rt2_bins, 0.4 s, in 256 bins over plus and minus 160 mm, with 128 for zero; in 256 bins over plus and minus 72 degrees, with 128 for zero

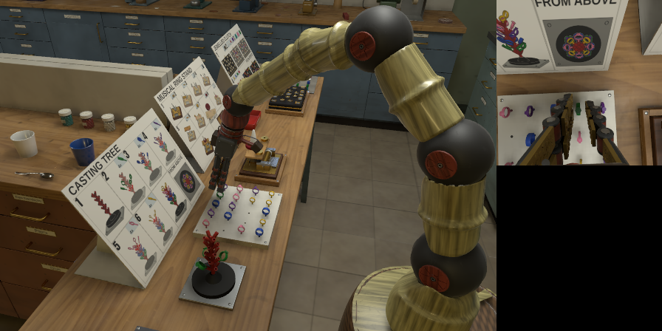R 584 -306 917, 24 0 -97, -1 -100 0, 19. Base. Camera 281 589 1594, 19 -81 -55, -97 -23 0

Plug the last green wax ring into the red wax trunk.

0 128 129 127 128 128 128 218 128 128 128
